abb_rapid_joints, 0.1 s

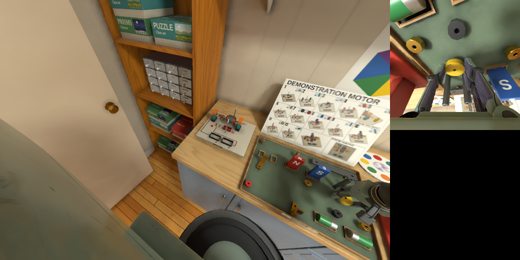R joints 100 107 -99 111 91 -57 31, 643 -359 40, 36 -12 -93, 31 95 0, 40. Torso joints 609. Base. Camera 225 42 560, 59 36 -72, 52 -85 0
MoveAbsJ [99.8,106.6,-98.7,110.8,91.3,-56.7,31.0], vmax, fine, tool0;
g_MoveTo 39.8;
Set_torso [609.1];
Set_base [0.0,0.0,0.0];

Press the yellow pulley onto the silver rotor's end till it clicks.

MoveAbsJ [100.5,108.3,-94.9,110.1,95.3,-59.5,29.2], vmax, fine, tool0;
g_MoveTo 29.3;
